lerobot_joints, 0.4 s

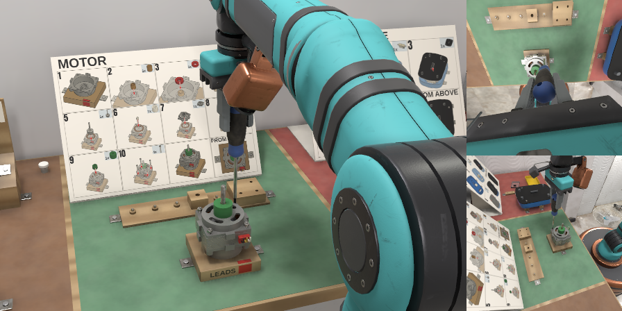R joints 15 -9 99 0 90 166, 545 -135 255, 0 -1 -100, -2 -100 1, 33. Camera -180 280 655, 76 -43 -49, -48 -88 2
{"j1.pos": 15.4, "j2.pos": -8.9, "j3.pos": 98.9, "j4.pos": -0.3, "j5.pos": 89.9, "j6.pos": 165.8, "grip.pos": 30}

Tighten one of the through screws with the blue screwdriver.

{"j1.pos": 15.6, "j2.pos": -8.9, "j3.pos": 98.6, "j4.pos": 0.2, "j5.pos": 90.3, "j6.pos": 154.9, "grip.pos": 1}
